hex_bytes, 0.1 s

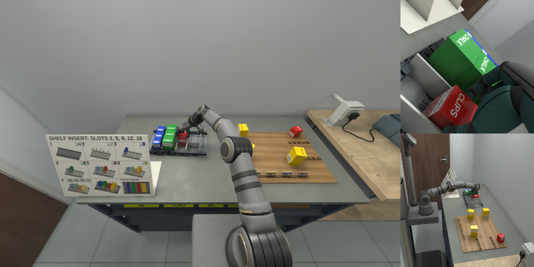R -105 613 569, -12 99 0, -99 -12 4, 25, tips 13 13 105, 12 63 105, 5 38 52. Base. Head 0 46. Camera 681, 0 72 70, 100 0 0

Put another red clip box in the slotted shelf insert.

800800800800800800DDF7F678D8197EA869819800800800800800800800800
